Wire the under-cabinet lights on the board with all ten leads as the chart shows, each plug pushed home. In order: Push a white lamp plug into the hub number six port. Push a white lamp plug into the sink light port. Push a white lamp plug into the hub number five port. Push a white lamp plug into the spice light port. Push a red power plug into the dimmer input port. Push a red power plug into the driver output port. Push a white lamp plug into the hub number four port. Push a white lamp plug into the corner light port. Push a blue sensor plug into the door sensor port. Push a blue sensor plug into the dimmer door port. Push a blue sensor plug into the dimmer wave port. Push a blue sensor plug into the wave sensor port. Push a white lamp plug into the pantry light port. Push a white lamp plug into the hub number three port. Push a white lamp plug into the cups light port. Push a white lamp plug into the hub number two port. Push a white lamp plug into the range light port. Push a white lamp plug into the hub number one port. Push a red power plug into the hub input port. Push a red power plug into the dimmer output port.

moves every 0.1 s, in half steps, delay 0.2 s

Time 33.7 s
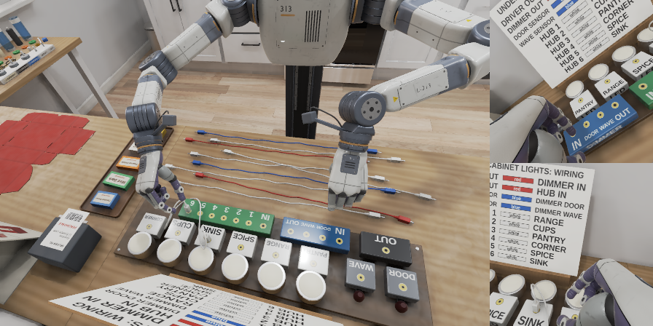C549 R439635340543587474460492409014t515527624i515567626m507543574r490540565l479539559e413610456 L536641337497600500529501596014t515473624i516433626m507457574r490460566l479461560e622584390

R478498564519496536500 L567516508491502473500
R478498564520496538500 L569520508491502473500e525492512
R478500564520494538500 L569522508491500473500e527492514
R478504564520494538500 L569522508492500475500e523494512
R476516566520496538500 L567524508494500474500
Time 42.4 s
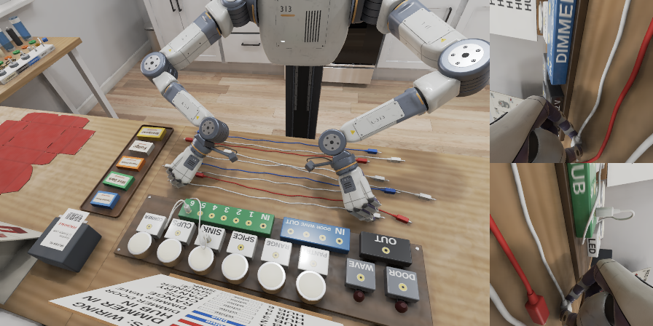C549 R422668382431569519473500404001t515535624i516557626m507545563r490542556l478542551e412613459 L565668341568570478530500595000t515463624i517441626m507455563r490458556l478459551e611593387

R510448495497500494500t503514495i503485494r500501499e490472499 L484432503503500510500t504485495i501517494
R514428497497500490500t502508498i501491497 L478402506506500520500t504490497i500512496
R520416496497500484500t502506498i501493497 L471390509509500529500t503492498i500510497
R524414494494500478500r500501500e492480503 L467392509511500535500e541450512
R523416492492500475500t501507498e488468505 L459404512514500539500e531456513
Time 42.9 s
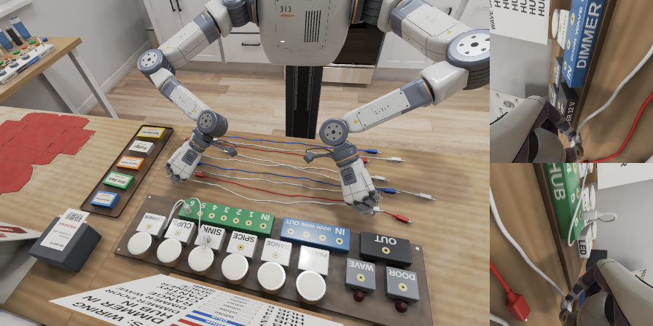C549 R423661381433572519473500404002t515534624i516557626m507545563r490543556l478542551e411609459 L562658342564574480530500595001t516464624i516441626m507455563r490457556l478458551e614587387

R523422492491500473500t501508498i501493498 L449418517514498539500
R516432495491500473500 L440434522514498539500t500491497
R510444499493500470500 L430444525512498539500
R500456502493500470500 L422452525512500539500
R492466505491500471500 L418456528512500539500e486496495
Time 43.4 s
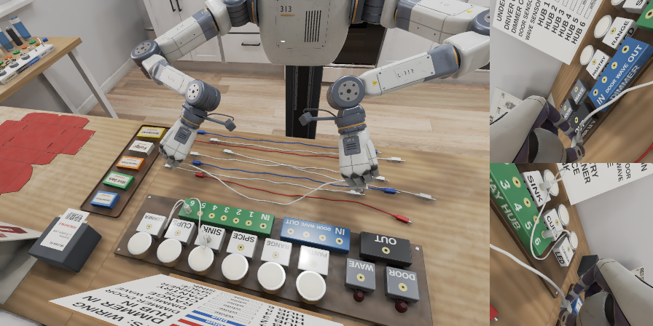C549 R429643380448584514473500404002t516534624i516557625m507545563r490543556l478542551e408603461 L551637346539591488529500596001t517465625i516441626m507455563r490457556l478458551e621578389

R485474507491500471500 L416458530512500539500e486494495
R483480510491500471500 L416458530512500541500
R481480510491500471500 L413462532514500539500
R481480510491502471500 L407470533513500537500
R481480508491502471500 L395480536511500535500
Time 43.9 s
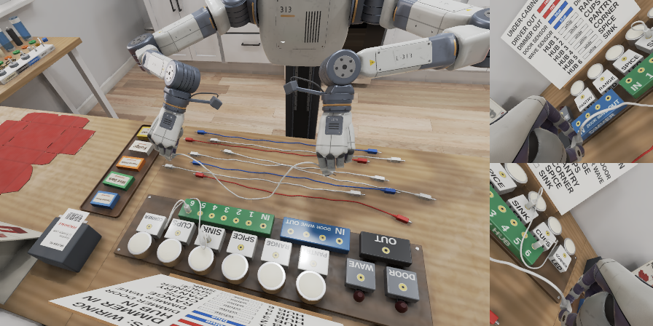C549 R429635381470595508473500404002t516534624i516558625m507545563r490543556l478542551e403600469 L531627352508600496529501596001t517465624i516441626m507455563r490457556l478458551e618577388

R481484508491500471500e486484545 L391490536509498531500e442516483
R481484510491500471500 L389496536509500529500e432516486
R481482510491500471500 L391498534509500527500e431518488
R483482512491500471500 L391500536509500527500e429524491
R481482510491500473500 L391500536509498527500e427524495
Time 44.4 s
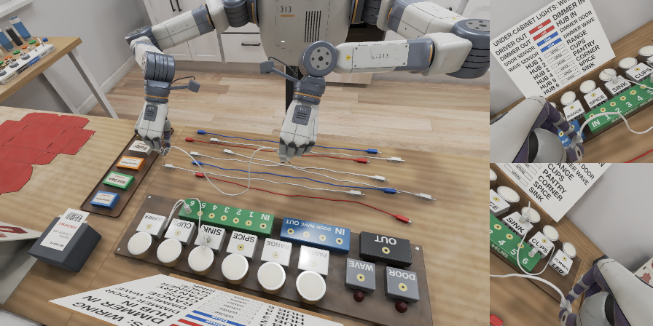C549 R425630383495600501473500404002t516534624i516558625m507545563r490543556l478542551e399596482 L503622361479598506529501596001t517465624i516441626m507455563r490457556l478458551e603582385

R481484510491500473500 L391500536507500528500t499491497e430530498
R481480508491500471500e495492537 L389498536507500528500e426528501
R481482510491500471500 L389500534509500527500t500490497i502511496e424530505
R483486510491500471500 L389504532509498527500t500488496i502513495e425536509
R481484508491500471500 L394506506509500529500t501490497i502511496e431538512
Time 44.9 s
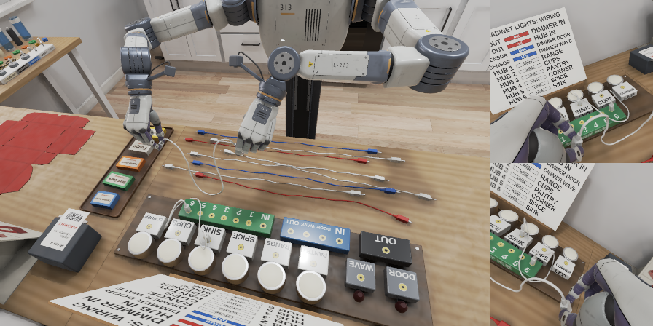C549 R421626385518598495473500404002t516534624i516558625m507545563r490543556l478542551e398594491 L476622369458590511528501596001t515465624i516441626m507455563r490457556l478458551e585588384

R480488504491500471500 L411516468507500528500e449540513
R480504496491500473500t500507498 L435528428506500524500t501488496i502512496e463538511
R478526478492500475500 L453534402506498522500t501486496i502514495e469536511
R477548464494500476500 L466542393506498518500t502485495i503516494e473532513
R478562454494500480500 L472556396503498516500t502483494i503518493e467536515
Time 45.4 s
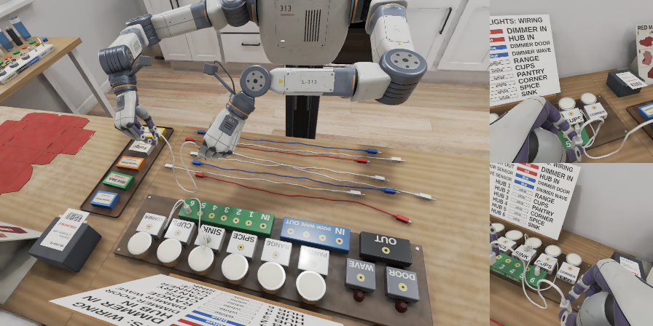C549 R418624385540591489473500404002t515534624i516558625m507545563r490543556l478542551e398594495 L454625365441579517528500596001t515465624i516442626m507455563r490457556l478458551e572596387

R479568450497502484500 L480576415503500512500t502481493i503520492e468544519
R481570450497502488500t500508498i501491497 L489598449501500508500e474552521
R484562455497500490500t500507498i501492497 L498602476e482550518
R487550467497500492500t501508498i502491497 L501586492498498502500e491540515
R492530479t501510497i502489496 L502554498t501484495i503517494
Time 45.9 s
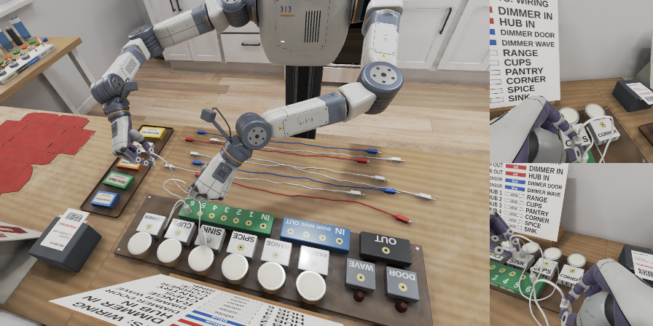C549 R414637375552584486473501404002t515534624i516558625m507545563r490543556l478542551e399601488 L449638347434572520528500596001t515464624i516442626m507455563r490457556l478458551e566603390

R495514490498502498500t501508497i501491497 L502526500t501490497i502511496
Rt501507498i501492498 Lt501492497i502509497
hold
Lt501491497
hold
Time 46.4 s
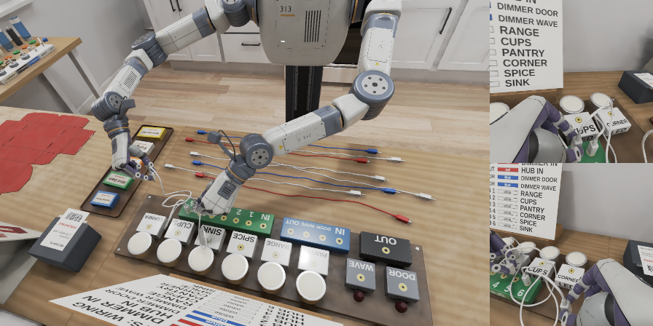C549 R412644370555582484472500404002t515534624i516557626m507545563r490543556l478542551e401605483 L449650346433572519527501596001t515465624i516442626m507455563r490457556l478458551e565609392

hold
L507500511504498500500
L514502523508494501500
L517510533508482501500
L511514535504470502500
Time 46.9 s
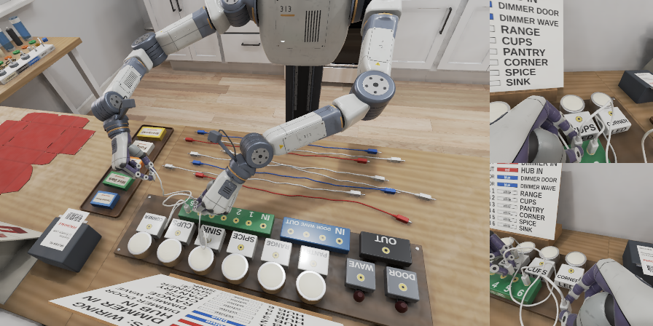C549 R412644370555582484472500404003t515533624i516557626m507545563r490543556l478542551e401605483 L450650347433572519527499596001t515465624i516442626m507455563r490457556l478458551e565609392

L491514535502470500500
L467510533500478500500t502489497i501511496
L448506529500488500500t502487496i502513495e445496517
L442506525t502491497i501509497e441478513
L444496521e441472513
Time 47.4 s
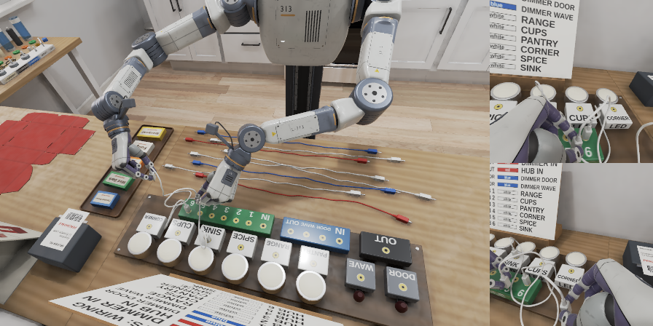C549 R412644370555582484472500404003t515533624i516557626m507545563r490543556l478542551e401605483 L448653354430571508508497600001t515465624i516442626m507455563r490457556l478458551e566616394

L452492519
L485486507
L522484494
L550486477500502500500
L553490469500508500500
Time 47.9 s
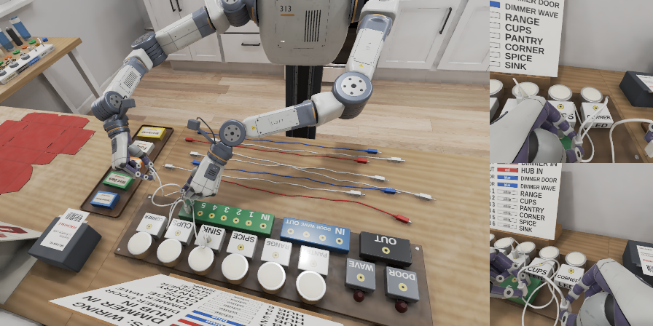C549 R412644370555582484472500404003t515533624i516557626m507545563r490543556l478542551e401605483 L439651357430571507507497600001t516465624i516442626m507455563r490457556l478458551e557612396

L540496456500520500500
L525500447500530500500
L514502451500530500500
L510500459500522500500t500489497i501510497
L504498478500512500500t500490498i501509498
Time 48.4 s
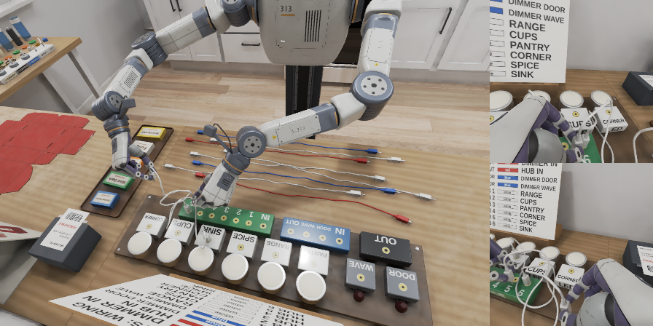C549 R412644370555582484472500404003t515533624i516557626m507545563r490543556l478542551e401605483 L448650349431571517520497598001t516465624i516442626m507455563r490457556l478458551e564610393

Li501509497
Lt501491498i502510497
hold
Rt502508498i501493497
L502504500498500502500
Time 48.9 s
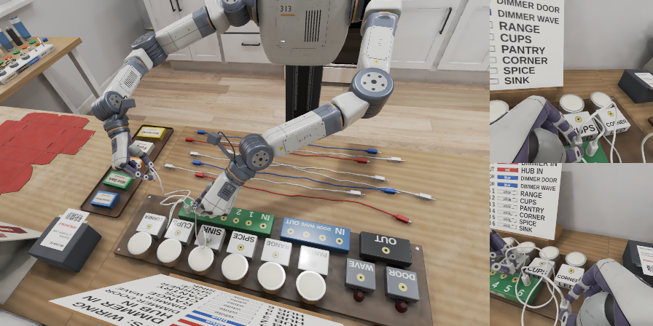C549 R412644370555582484472500404003t515533624i516557626m507545563r490543556l478542551e401605483 L449650345433571522527497596001t515465625i516442626m507455563r490457556l478458551e564607392

L504512502494500505500
L504518502493502507500
L502518502
L500512500
L498508500
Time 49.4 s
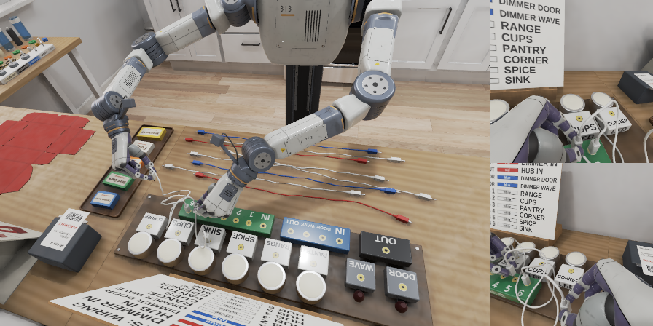C549 R412644370555582484472500404002t516534624i516557625m507545563r490543556l478542551e401605483 L449652345431569520528500596001t515465625i516441626m507455563r490457556l478458551e565609392

L498508502
L500510502
L500510500
hold
hold
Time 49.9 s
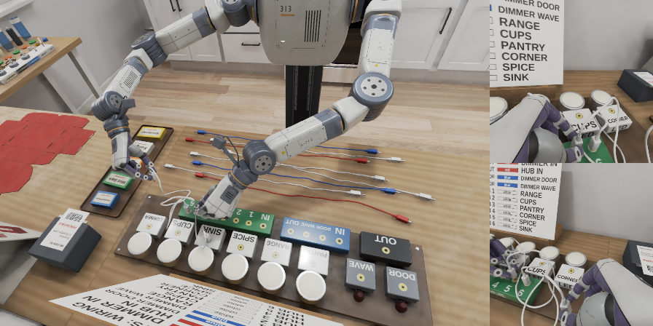C549 R412644370555582484472500404002t516534624i516557625m507545563r490543556l478542551e401605483 L449654346431569520528501596001t515465625i516442626m507455563r490457556l478458551e565611393

Lt501489496i501512496
Lt502487495i502513495
Lt502483494i503517493
L500506500t502477491i504523490
L500508500t501484495i502516494
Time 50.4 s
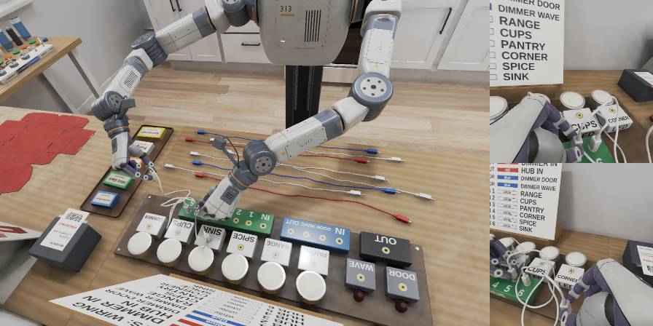C549 R412644370555582484472500404002t516534624i516557625m507545563r490543556l478542551e401605483 L449655346431569520528501596001t516464624i516442626m507455563r490457556l478458551e565611393

L500514500t501487496i501513495
L500518498t501484495i501516494
L500520500t502481493i503518493
L500522500t502479492i504521492
L500524500t501477491i504523490
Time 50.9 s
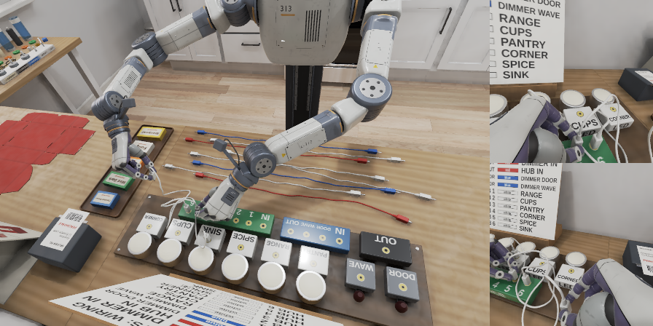C549 R412643370555582484472500404002t516534624i516557625m507545563r490543556l478542551e401605483 L449656345430569520528501596001t517464624i516442626m507455563r490457556l478458551e565612393

L500522498t500475490i501526488
L498520498i500526487
Li503526488
L500516500i504525488
hold
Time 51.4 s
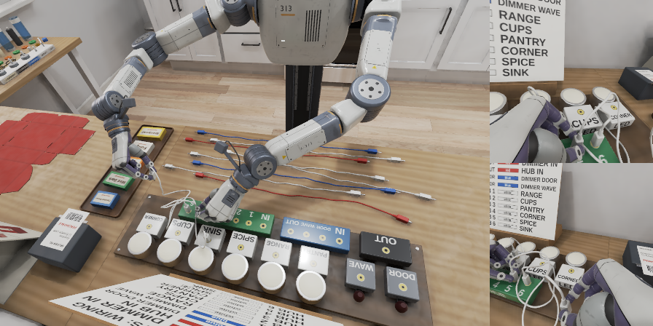C549 R412643371555582484472500404002t516534624i516557625m507545563r490543556l478542551e401605483 L449658346430569520528501596000t517464624i517443626m507455563r490457556l478458551e564613394

hold
L500508500t500487496i502513496
R502498496 L500502500t501500500i501500500
R513482493 L500500500t500502500i500498500
R533462489500498498500 L500500498t500504500i500496500
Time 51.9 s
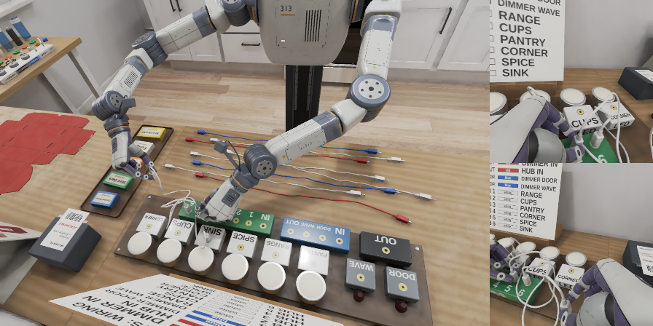C549 R412643370555582484472500404002t516534624i516557625m507545563r490543556l478542551e401605483 L449657346430569520528501596001t517465624i516442626m507455563r490457556l478458551e564613394

R557442485498498496500 Lt499508499i499492499m500500502r500501502l500501501
R577436481497500494500 L502496500t499508499m500503504r500504504l500500503
R594448479495500492500 L510486497t499504500m500501507r500501505l500501503
R604468478495500492500 L523474492m500500506r500501503l501502506e529482483
R613488480495500492500t500509497i501491497e506504475 L541446486500500498500m500499505r500499504
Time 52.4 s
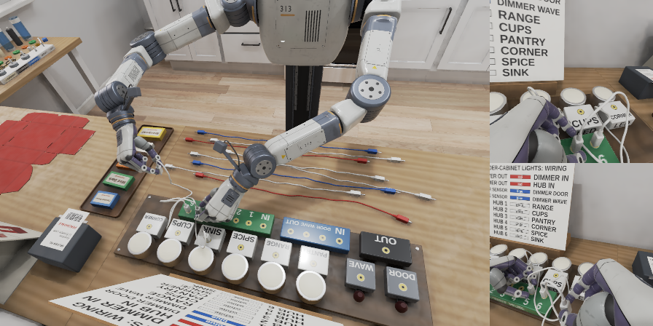C549 R423633367557580483473500404002t516534624i516557625m507545563r490543556l478542551e401603482 L449657346431569520528501596013t516473624i515434625m507457566r490459559l478459553e564613394

R615496479497500492500t500507498i501493498e507504471 L555422485t499500500i500501500m499500505l500500503
R617500479497500492500 L563404482500500496500t499500500m499500502r500500503l500500502
R616500477495498494500i501492498 L569404484500500496500m500500502
R610504470495498494500 L581428482499500492500r500500502
R601506459495500494500 L598456479497500492500r500500502e589464484
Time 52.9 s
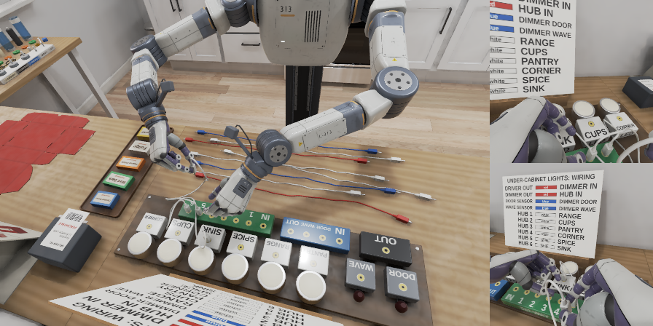C549 R450630363562576481473498404002t515534624i516558625m507545563r490543556l478542551e402604476 L460642342432570519528501596013t515473624i515433625m506457573r490459564l478461559e576606388

R580512434497500494500 L610480476497500490500r500501501
R558516410498500496500 L616492475497502490500r500501501
R536520394498500496500 L616498477499502490500
R526524389t501508498i501491497 L616500475499502490500
R520524388t501510497i502489496 L614506477499500490500e590488514
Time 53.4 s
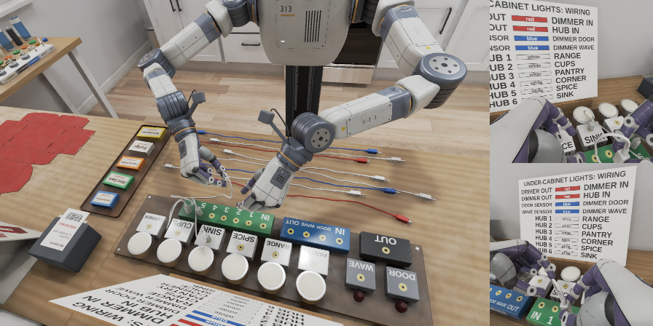C549 R469632349565573480473497404002t515534624i516557626m507545563r490543556l478542551e411610460 L484634338437576518528501596013t515473624i515433625m507457574r490460566l478461559e596598385

R520530390498502498500t501512496i502488495 L614514477497500490500e586490518
R517548402t502514496i503486495 L612526478497500492500e580492521
R513568420t502516495i503485494 L608532478497500492500
R506572453t502517494i503483493 L587530482499500494500
R500560478 L561522486499500494500
